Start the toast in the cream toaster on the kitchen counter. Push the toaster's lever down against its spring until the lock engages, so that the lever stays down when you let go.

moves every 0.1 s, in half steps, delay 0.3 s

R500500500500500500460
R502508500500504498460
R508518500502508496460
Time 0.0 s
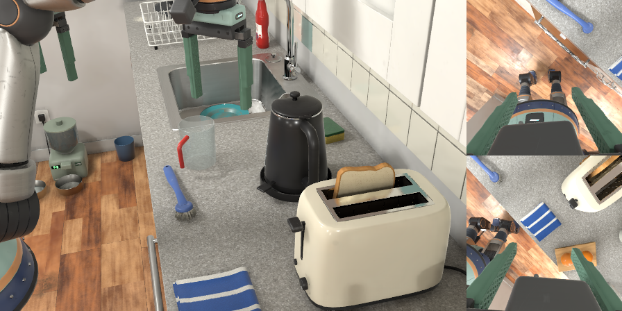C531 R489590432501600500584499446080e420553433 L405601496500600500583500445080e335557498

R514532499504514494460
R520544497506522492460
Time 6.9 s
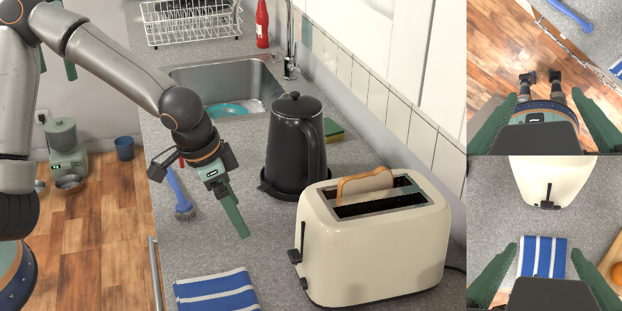C531 R494644429533594507521500402080e414559450 L405601496500600500583500445080e335557498

done
